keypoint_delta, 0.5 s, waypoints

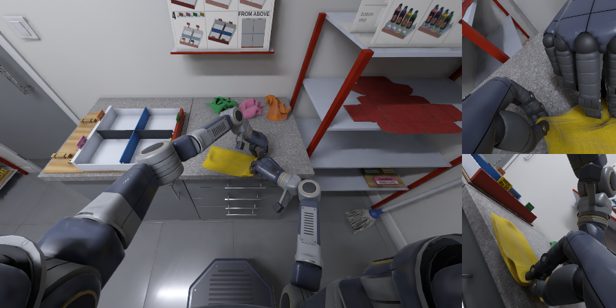R 96 610 383, -36 80 48, -63 -58 51, 0, tips 13 39 125, 24 47 125, 6 51 126, -10 43 56, -22 41 51. L 118 612 470, 1 100 0, -100 1 -1, 0, tips 18 -45 122, 22 -59 126, 9 -55 124, -10 -43 56, -22 -41 51. Base. Head 0 52. Camera 636, 0 79 61, 100 0 0

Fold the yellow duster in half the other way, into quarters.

R497489526537516488523519489t508539479i493483491m498481488r500500499l501499501 L501498522506500499505499506t502472485i498521491m497514492r500500500l500500500 B499500500
